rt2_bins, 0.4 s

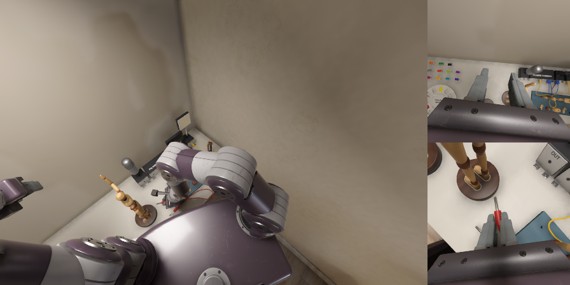R 304 133 75, 18 48 -86, 98 -15 13, 12. L 323 423 477, 54 22 -82, 38 -93 0, 40. Base. Camera 9 -22 923, 54 -20 -82, -34 -94 0

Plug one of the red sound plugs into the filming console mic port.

0 178 155 126 141 124 36 255 128 128 128 128 128 128 146 128 128 128
